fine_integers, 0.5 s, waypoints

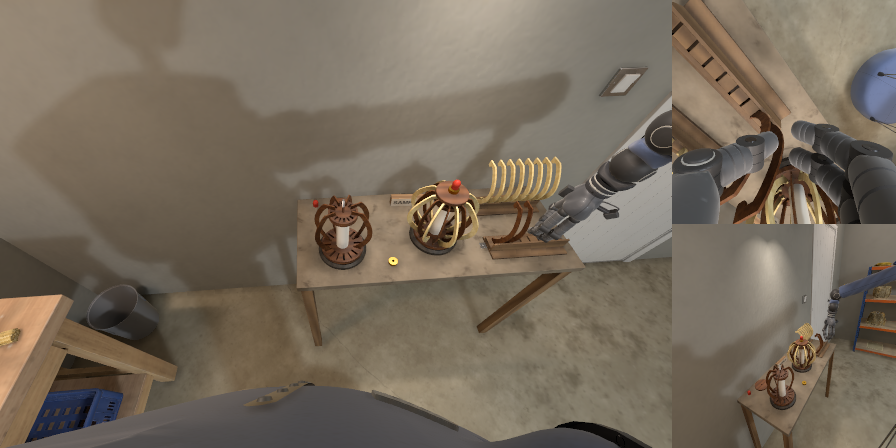R 700 -530 193, 3 20 -98, -88 47 6, 11, tips 0 -17 177, 15 17 178, -15 16 178. Base. Head 8 53. Camera 129 0 870, 60 9 -80, 14 -99 -1
69954,-53049,19284,-15428,25755,2290,1146,0,-1744,17671,1517,1661,17808,-1517,1645,17830,0,0,0,1363,9210

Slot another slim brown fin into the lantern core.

70736,-53480,18611,-15475,25734,2109,1161,0,-1713,17669,1517,1674,17804,-1517,1656,17826,-23,44,0,1493,9200
